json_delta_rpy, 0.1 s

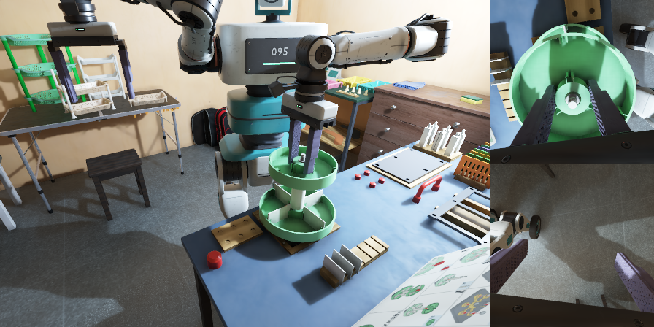R 183 -487 341, 0 0 -100, 0 -100 0, 128. L 393 -12 197, 0 0 -100, -95 -32 0, 47. Base. Camera 898 -263 517, -84 18 -50, 21 98 0

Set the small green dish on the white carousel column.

{"left": {"grip": 0.49}}
